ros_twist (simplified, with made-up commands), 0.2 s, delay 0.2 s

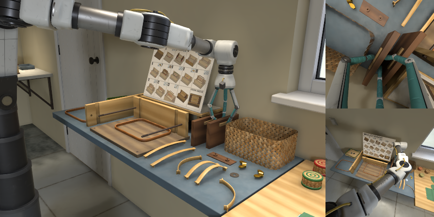R 674 -502 93, 0 0 -100, 10 99 0, 31, tips 0 -25 200, 17 10 199, -18 10 199. Base. Camera -317 -1084 483, 70 65 -28, 68 -73 0

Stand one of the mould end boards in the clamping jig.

twist: {linear: {x: 0.000, y: 0.000, z: 0.000}, angular: {x: 0.00, y: 0.00, z: 0.00}}
gripper: {position: 0.027}
thumb: {thumb_x: 0.000, thumb_y: 0.000, thumb_z: 0.000}
index: {index_x: -0.011, index_y: -0.006, index_z: 0.001}
middle: {middle_x: 0.000, middle_y: 0.000, middle_z: 0.000}
cmd_vel: {linear: {x: 0.000, y: 0.000}, angular: {z: 0.00}}
